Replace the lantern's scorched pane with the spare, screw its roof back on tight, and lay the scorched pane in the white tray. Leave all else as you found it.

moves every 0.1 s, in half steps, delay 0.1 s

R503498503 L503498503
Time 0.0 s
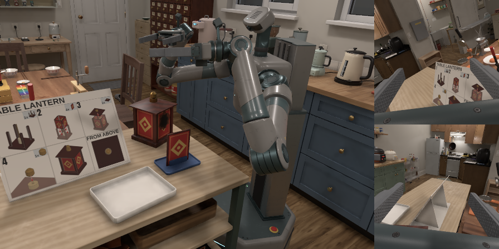C525 R462554585445507417417508556128e472619679 L474545478400507498499519598128e566610439

B500501505
B499505517
B497511533
L505498496 B495516549
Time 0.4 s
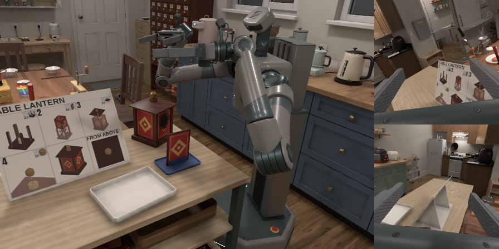C525 R463554578449507414415508552128e470619671 L480545471401507493494519598128e574610436

B494519561
B493521570
B493523573
B493522572
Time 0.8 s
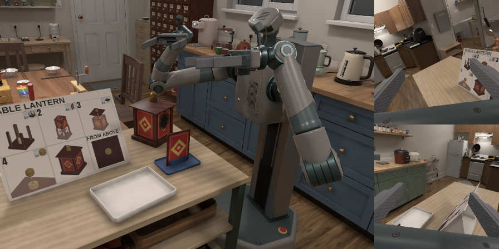C525 R475554543466507406407508535128e464619637 L513545442404507474476519595128e611610426

B494520565
B495517555
B497513541
B498507524
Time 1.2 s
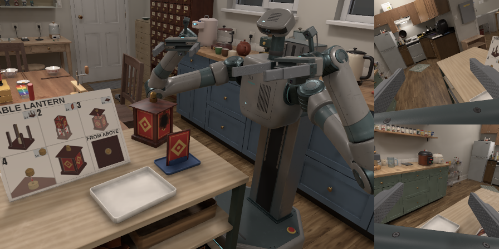C525 R491554517481507402402508520128e464619608 L544545423409507459461519590128e643610423

hold
hold
hold
hold
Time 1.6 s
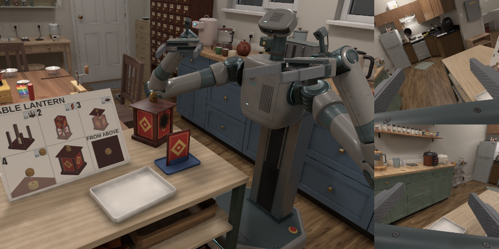C525 R491554515482507402402508518128e464619606 L545545422410507458460519590128e645610423

hold
R498502507507504494460
R489506513513510488460
R481512520522516481460
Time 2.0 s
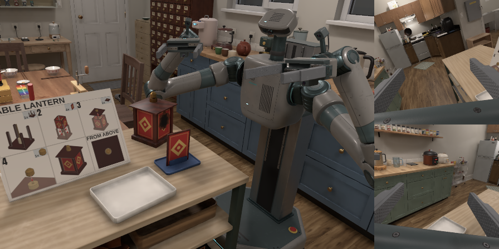C525 R491554515481510402403510520095e463617605 L546545422410507458460519590128e646610423

R478516523527520478461
R476518526532524474500e480406516
R477520528533526472500e478388538
R475518530535526469500e477374559
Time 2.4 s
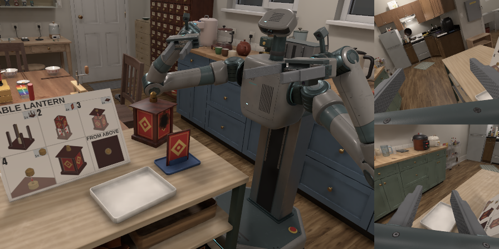C525 R487558519472530409408519535056e461604607 L546545422410507458460519590128e646610423

R476520532535526469500e483374565 L500496506e496502499
R476520534535526469500e491378563
R476520534535526469500e499380561
R478520533535526469500e502390558
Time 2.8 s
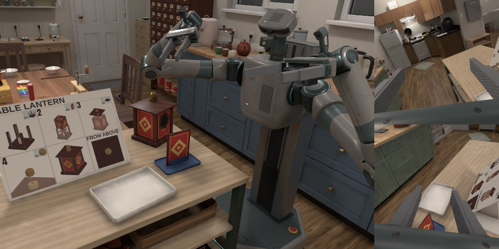C525 R483561523466552421418526552056e459585616 L546545422410507458460519590128e645610423

R478520533535526471500e507394554
R479522535533524472500e514400548
R477524536533524472500e517406545
R478528538533526470500e518414543
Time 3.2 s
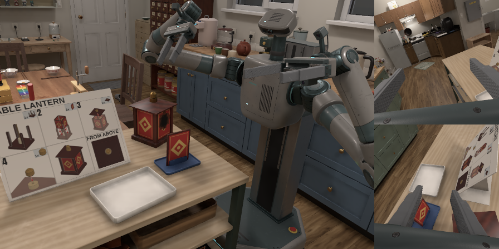C525 R480565527466568435429527565056e460568624 L546545422410507458460519590128e645610423

R478530538535526469500e521420536
R478534540535526469500e523424531
R476536540533526470500e521440521
R477540542533526470500e519448515
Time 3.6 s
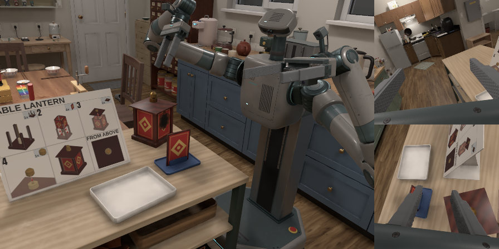C525 R476570533471584454443524579056e464556630 L546545422410507458460519590128e645610423

R475544545533526470500e518454513
R473550545533524470500e515462510
R472556548533524472500e513468509
R472560548533524472500e509478504
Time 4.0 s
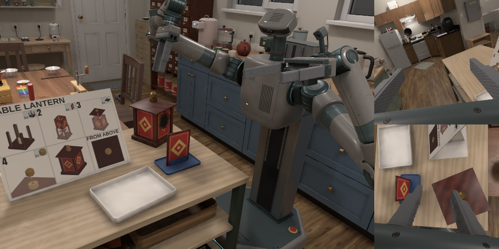C525 R472578539481594473458517589056e466550632 L546545422410507458460519590128e645610423

R471564550533526472500e508482498
R474562547532524472500e505486496
R477556542528522475500e502494491
R483544534524516481500e501496489
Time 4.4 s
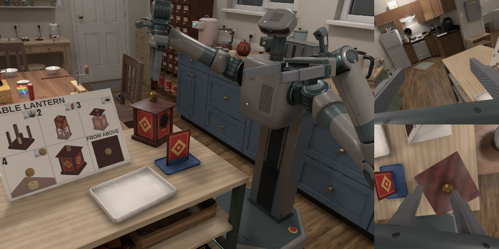C525 R468589547495600494473505596056e467547632 L546545422410507458460519590128e645610423

R487532527516512485500e501498489
R492518517510508491500
hold
hold
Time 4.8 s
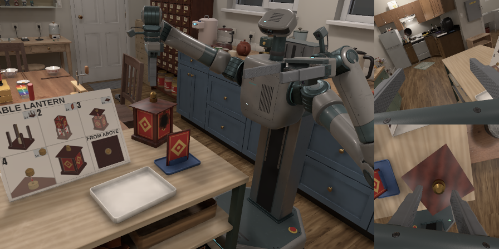C525 R466592549500600500478500597056e468547631 L546545422410507458460519590128e645610423

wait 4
R501498504
hold
hold
R506522507
R509546510
R512564511
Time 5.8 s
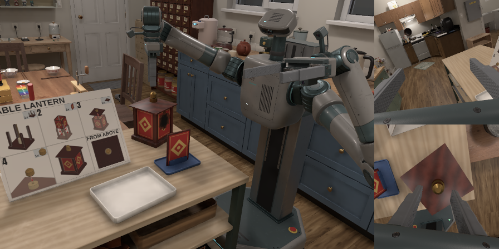C525 R467594549500600500477500597056e467548632 L546545422410507458460519590128e645610423

R507568510
R506562507500500500500
R504552505
R503534503
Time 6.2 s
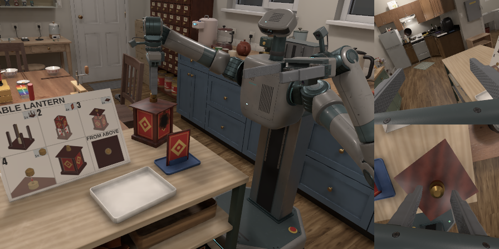C525 R468605550500600500478500597056e465553634 L546545422410507458460519590128e645610423

R501518502
hold
R501502502500500500466
hold
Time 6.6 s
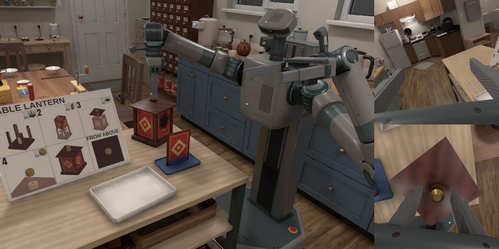C525 R468607550500600500478500597037e465554634 L546545422410507458460519590128e645610423

hold
R502498501
hold
R502498501500500500492
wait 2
R502500501500454500490 L502498501
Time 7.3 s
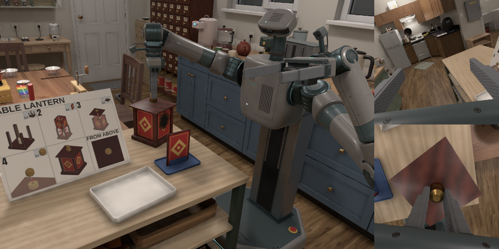C525 R468607551500600500478500597027e465554634 L546545422410507458460519590128e645610423

R502500501500410500500
R502500501500372500500e491522492
R502500501500358500500
R502500501500352500500
